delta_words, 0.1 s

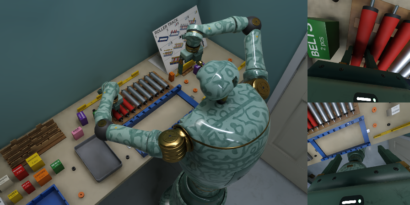R 196 969 995, 0 100 0, 80 0 59, 110. L -209 1259 909, 0 100 0, 74 0 67, 36. Base. Camera 2134, 1 79 62, 100 -1 0

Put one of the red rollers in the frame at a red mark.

R right 0 L near 1 close 33
